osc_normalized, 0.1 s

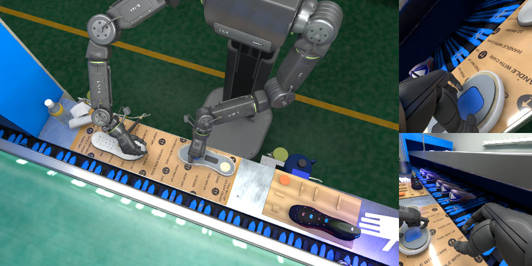R 522 -209 151, -29 50 -82, 78 62 10, 12, tips 13 22 105, 13 57 105, 6 36 62, -8 33 55, -18 32 50. L 429 -44 26, 0 0 -100, -100 -8 0, 32, tips 12 -9 91, 13 -70 92, 5 -38 53, -8 -35 47, -19 -35 44. Base. Camera 753 157 1252, -32 -17 -93, -42 91 -2

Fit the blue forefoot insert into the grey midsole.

[0.000, 0.000, 0.000, 0.000, 0.000, 0.000, 0.69, 0.000, 0.000, 0.000, 0.000, 0.000, 0.000, 0.000, 0.000, 0.000, 0.000, 0.000, 0.000, 0.000, 0.000, 0.000, -0.013, 0.111, 0.046, -0.002, -0.007, 0.078, 0.26, 0.000, 0.000, 0.000, 0.000, 0.000, 0.000, 0.000, 0.000, 0.017, 0.001, 0.001, 0.012, 0.001, 0.003, 0.006, 0.000, 0.000, 0.000]
